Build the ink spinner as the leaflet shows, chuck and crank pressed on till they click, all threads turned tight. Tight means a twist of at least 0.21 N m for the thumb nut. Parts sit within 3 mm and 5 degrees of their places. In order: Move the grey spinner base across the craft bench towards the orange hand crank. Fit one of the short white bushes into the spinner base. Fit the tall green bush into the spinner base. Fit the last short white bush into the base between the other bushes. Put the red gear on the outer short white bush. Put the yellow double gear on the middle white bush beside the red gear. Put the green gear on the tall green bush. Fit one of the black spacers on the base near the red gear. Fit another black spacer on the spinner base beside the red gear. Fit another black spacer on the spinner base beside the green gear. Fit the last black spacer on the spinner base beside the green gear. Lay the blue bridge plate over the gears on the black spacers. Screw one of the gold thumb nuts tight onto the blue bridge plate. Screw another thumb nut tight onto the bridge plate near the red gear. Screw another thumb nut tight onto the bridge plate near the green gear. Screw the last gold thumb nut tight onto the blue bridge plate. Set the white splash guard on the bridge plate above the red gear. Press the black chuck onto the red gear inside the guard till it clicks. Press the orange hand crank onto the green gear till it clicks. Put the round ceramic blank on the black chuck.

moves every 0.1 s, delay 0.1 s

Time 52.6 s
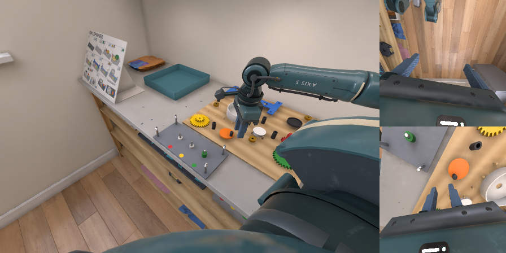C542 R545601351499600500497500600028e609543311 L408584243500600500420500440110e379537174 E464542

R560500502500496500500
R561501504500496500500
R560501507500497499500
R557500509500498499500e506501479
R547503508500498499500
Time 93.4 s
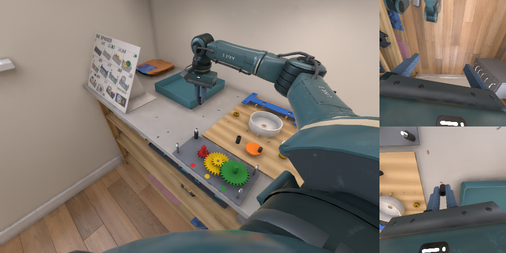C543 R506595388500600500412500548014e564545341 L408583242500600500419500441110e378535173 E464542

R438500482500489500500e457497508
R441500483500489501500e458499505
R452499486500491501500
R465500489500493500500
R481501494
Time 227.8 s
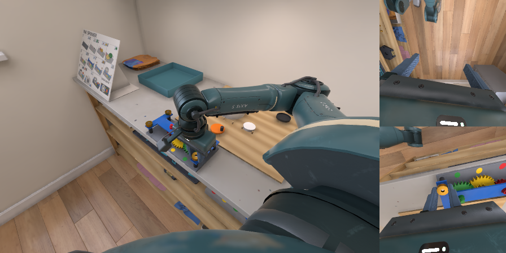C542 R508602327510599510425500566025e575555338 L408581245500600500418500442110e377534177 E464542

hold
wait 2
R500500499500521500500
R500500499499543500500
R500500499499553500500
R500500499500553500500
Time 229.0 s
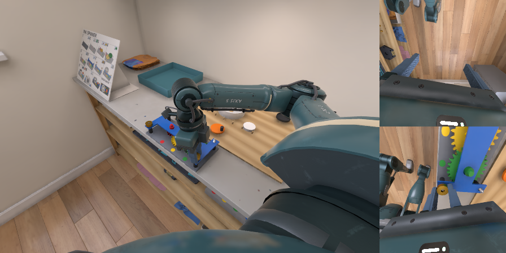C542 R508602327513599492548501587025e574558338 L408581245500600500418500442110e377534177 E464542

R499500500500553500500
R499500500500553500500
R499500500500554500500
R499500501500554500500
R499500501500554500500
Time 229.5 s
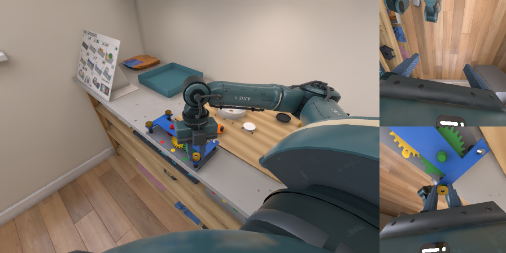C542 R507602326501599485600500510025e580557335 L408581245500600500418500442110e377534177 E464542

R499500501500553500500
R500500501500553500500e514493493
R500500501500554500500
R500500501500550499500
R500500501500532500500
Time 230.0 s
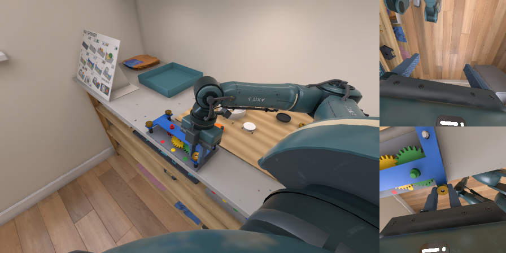C542 R507602327489599490565500424025e588554331 L408581245500600500418500442110e378534177 E464542

R500500501500513500500
hold
hold
R501500500500500500510
hold
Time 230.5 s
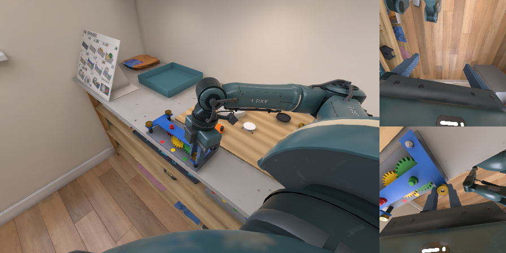C542 R507602327487599492549500413029e589554330 L408581245500600500418500442110e377534177 E464542

R500500500
hold
R500500500501496499500
R500500500504478499500
R500500500506458499500
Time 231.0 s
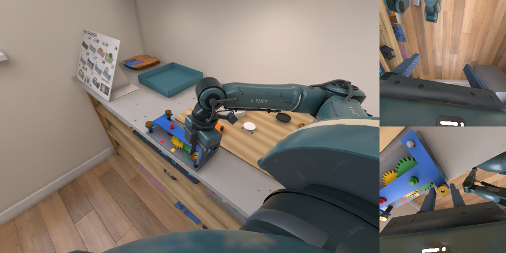C542 R507602327489599493559501419035e588554331 L408581245500600500418500442110e377534177 E464542

R500500500507448499500
R501500500507446499500e492500504
R501500500506446498500
R500500500505446497500
R500501500504446497500
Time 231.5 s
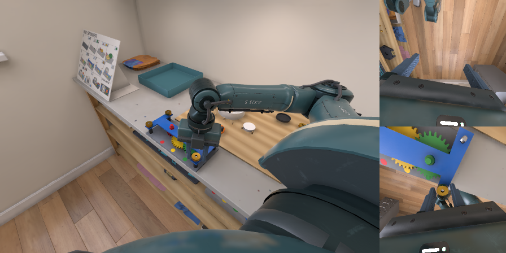C542 R507603327495600496600504492035e585555333 L408581245500600500418500442110e377534177 E464542

R500500500504446497500
R500500500502446498500
R500500500501445499500e499497502
R500500501500445500500
R500500500500446501500
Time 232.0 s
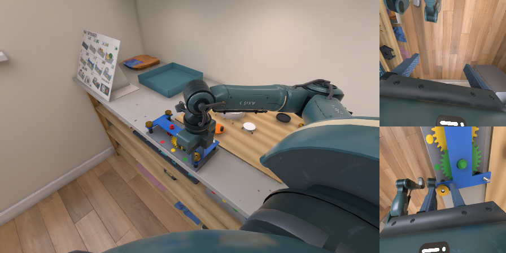C542 R507603327500600499553500585035e581555335 L408581245500600500418500442110e378534177 E464542

R500500500500446500500
R501500500500446500500
R500500500500446500500
R500500500500446500500
R500500500500445500500
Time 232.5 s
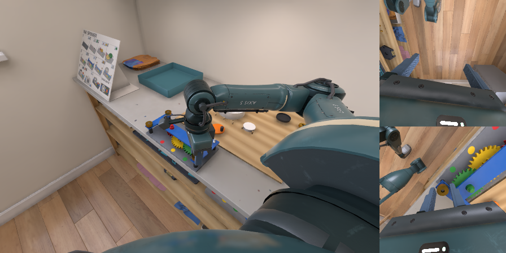C542 R507603327500600499469501595035e582555335 L408581245500600500418500442110e378534177 E464542

R500500500500445500500e501495501
R500500500500446500500
R500499500500446500500
R500500500499446500500
R500500500500445500500
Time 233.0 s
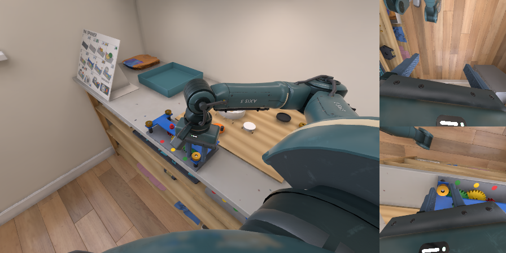C542 R506597322500600500403500525035e580548331 L407576239500600500419500441110e377529171 E464542

R500500500500446500500
R500500500500446500500
R500500500500446500500
R500500500500445500500
R500500500500445500500
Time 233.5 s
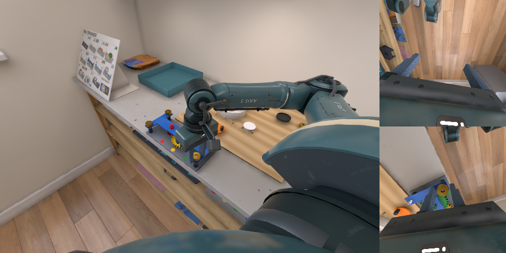C542 R505597322500600499425499434035e580548331 L407576239500600500419500441110e377529171 E464542

R500500500500449500500e500497500
R500500500500468500500
R500500500500487500500
hold
R500500500500500500479
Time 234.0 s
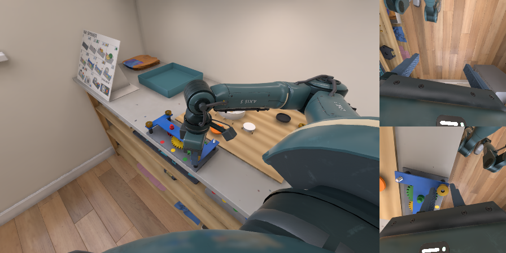C542 R507603327500600499474499404035e582553335 L408581245500600500418500442110e377534177 E464542

hold
hold
hold
R500500500500504500500
R500500500500523500500
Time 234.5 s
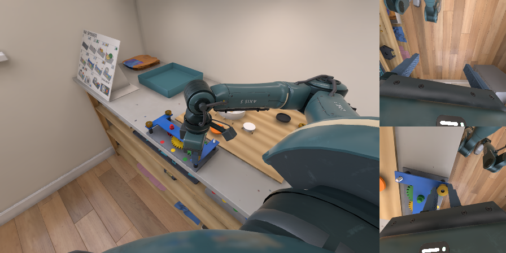C542 R507603327500600499471499404025e582553335 L408581245500600500418500442110e377534177 E464542

R500500500500543500500
R500500500500554500500
R500500500500556500500
R500500500500557500500e499500500
R500500500500557500500
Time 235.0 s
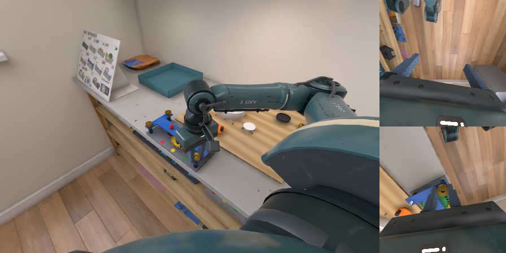C542 R507603327500600499411499454025e582554335 L408581245500600500418500442110e377534177 E464542

R500500500500556500500
R500500500500556500500
R500500500500557500500
R500500500500557500500e499498501
R500500500500557500500
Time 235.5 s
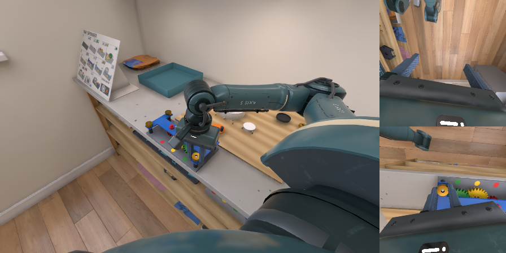C542 R507603327500600499414500551025e582555335 L408581245500600500418500442110e377534177 E464542

R500500500500557500500
R500500500500556500500
R500500500500556500500
R500500500500557500500
R500500500500557500500
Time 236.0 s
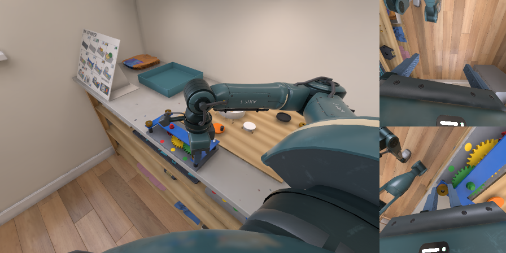C542 R505597322500600500497500600025e579549331 L407575239500600500419500441110e377529171 E464542

R500500500500557500500
R500500500500556500500e500499500
R500500500500556500500
R500500500500557500500
R500500500500557500500
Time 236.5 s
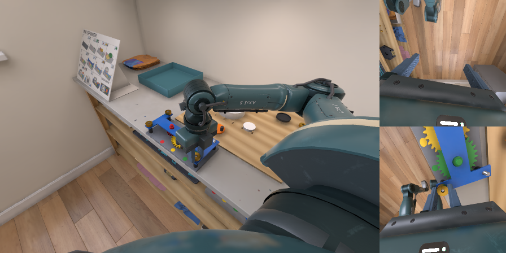C542 R507602327500600500585500553025e581555335 L408581245500600500418500442110e377534177 E464542

R500500500500556500500
R500500500500556500500
R500500500500557500500
R500500500500557500500e501499500
R500500500500556500500
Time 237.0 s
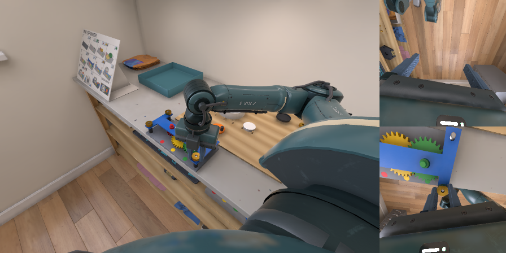C542 R508602327500600499590499456025e581557335 L408581245500600500418500442110e378534177 E464542

R500500500500556500500
R500500500500553500500
R500500500500535500500
hold
hold
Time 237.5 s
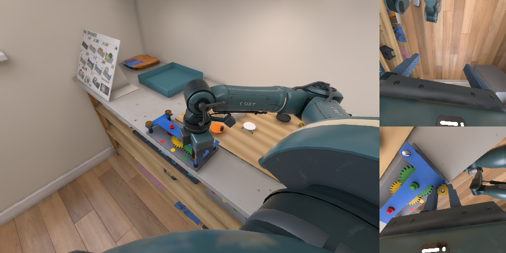C542 R507603327500600499530499405025e581557334 L408581245500600500418500442110e377534177 E464542

hold
R500500500500500500510
hold
hold
hold
R500500500500488500500
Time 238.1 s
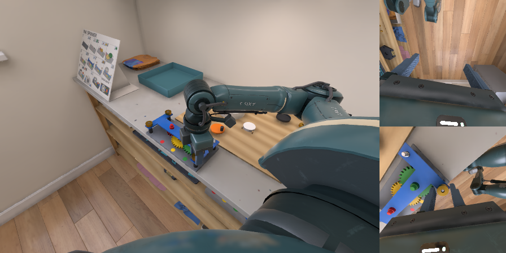C542 R507603327500600499530499405035e581557334 L408581245500600500418500442110e377534177 E464542

R500500500500467500500
R500500500500452500500
R500500500500447500500
R500500500500446500500e501495501
R500500500500445500500
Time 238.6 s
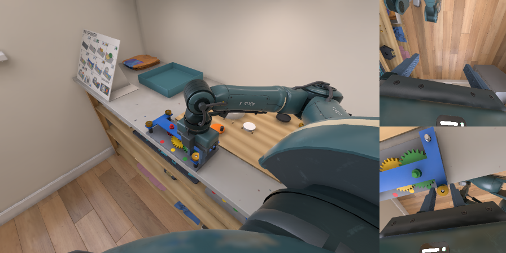C542 R508602327500600499578499437035e581557334 L408581245500600500418500442110e377534177 E464542

R500500500500445500500
R500500500500446500500
R500500500500446501500
R500500500500446501500
R500500500500445500500
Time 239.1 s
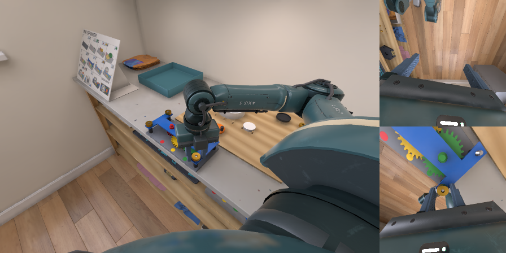C542 R507602327500600499595500530035e581556335 L408581245500600500418500442110e377534177 E464542

R500500500500445500500
R500500500500445500500
R500500500500446500500
R500500500500446500500e500495501
R500500500500446500500
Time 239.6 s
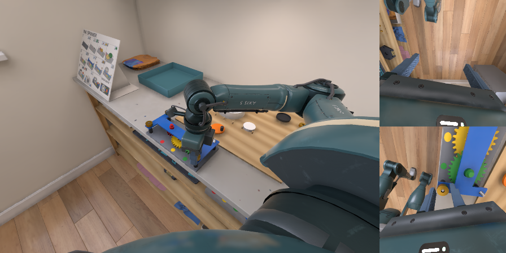C542 R507603327500600499528501596035e581555335 L408581245500600500418500442110e377534177 E464542

R500500500500446500500
R500500500500446500500
R500500500500445500500
R500500500500445500500
R500500500500446500500
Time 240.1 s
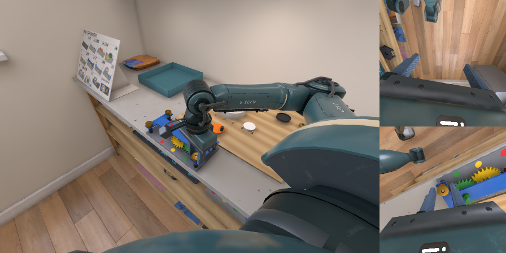C542 R507603327500600499428501570035e581554335 L408581245500600500418500442110e377534177 E464542

R500500501500446500500
R500500500500445500500
R500500500500445500500
R500500500500446500500
R500500500500446500500e501494501
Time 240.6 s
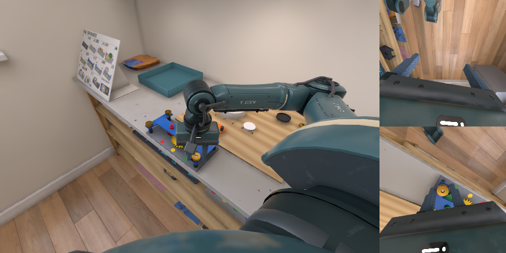C542 R507603327500600500402500479035e582554335 L408581245500600500418500442110e377534177 E464542

R500500500500446500500
R500500500500445500500
R500500500499457500500
R500500500500478500500
hold
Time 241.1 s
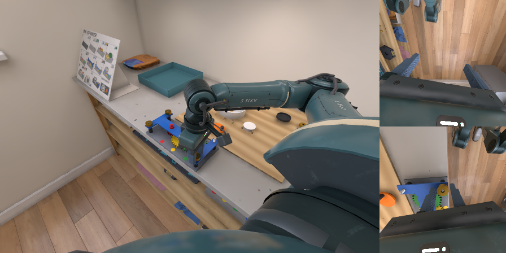C542 R505597322500600499450499413035e580547331 L407575239500600500419500441110e377529171 E464542

hold
R500500500500500500479
hold
hold
hold
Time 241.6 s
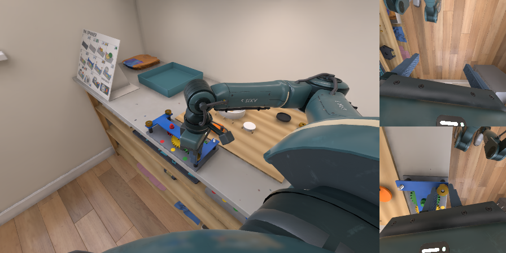C542 R505597322500600499455499411025e580547331 L407576239500600500419500441110e377529171 E464542

R500500500500512500500
R500500500500533500500
R500500500500548500500
R500500500499552500500
R500500500499553500500
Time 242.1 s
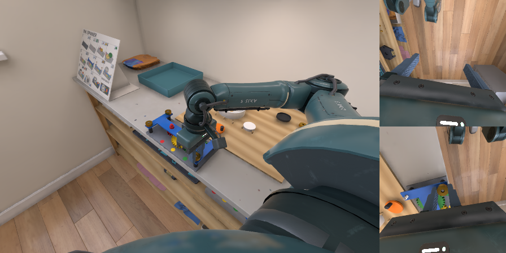C542 R505597322500600500424500435025e580548331 L407576239500600500419500441110e377529171 E464542

R500500500500554500500
R500500500500554500500
R500500500500554500500
R500500500500553500500e500498500
R500500500500553500500
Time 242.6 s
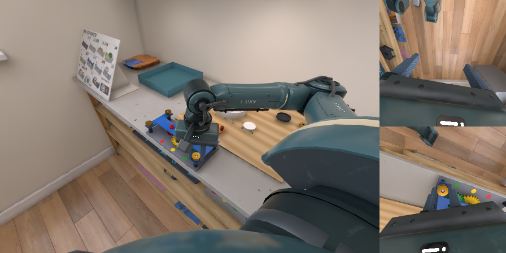C542 R505597322500600499403500525025e579549331 L407576239500600500419500441110e377529171 E464542

R500500500500554500500
R500500500500554500500
R500500500500553500500
R500500500500553500500
R500500500500554500500
